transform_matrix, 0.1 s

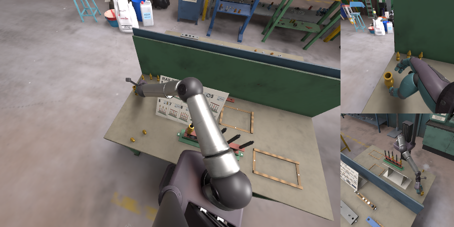R 455 664 90, -6 57 -82, 99 11 0, 52, tips 15 13 124, 24 80 125, 7 80 125, -10 40 66, -21 39 60. Base. Head 25 62. Camera 1 183 834, 43 19 -88, 42 -91 0
matrix: -0.089 0.994 -0.058 0.455 0.813 0.107 0.573 0.664 0.576 0.004 -0.818 0.090; gripper: 0.052; thumb: 0.015 0.013 0.124; index: 0.024 0.080 0.125; middle: 0.007 0.080 0.125; ring: -0.010 0.040 0.066; little: -0.021 0.039 0.060
base: 0.000 0.000 0.000
head: 0.430 1.082

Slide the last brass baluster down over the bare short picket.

matrix: -0.089 0.994 -0.058 0.453 0.813 0.106 0.573 0.682 0.576 0.004 -0.817 0.064
